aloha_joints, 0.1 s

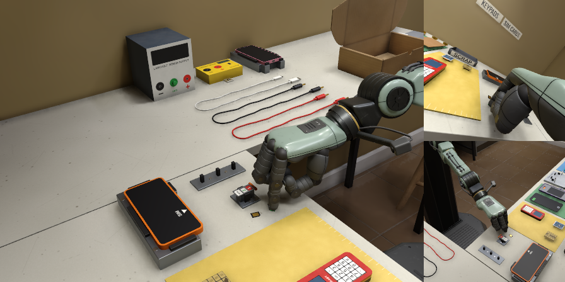R joints 16 -11 96 14 -23 -9, 581 -93 14, 45 -1 -89, 87 -23 44, 0, tips 27 53 96, 23 57 149, 8 53 90, -14 48 80. Torso joints 738. Camera 893 336 461, -36 -77 -52, -89 46 -6
[0.272, -0.188, 1.682, 0.238, -0.400, -0.158, 0.00, 0.027, 0.053, 0.096, 0.023, 0.057, 0.149, 0.008, 0.053, 0.090, -0.014, 0.048, 0.080, 0.738]

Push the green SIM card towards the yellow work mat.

[0.287, -0.205, 1.696, 0.271, -0.402, -0.197, 0.00, 0.028, 0.052, 0.096, 0.023, 0.058, 0.149, 0.007, 0.052, 0.090, -0.014, 0.048, 0.080, 0.738]
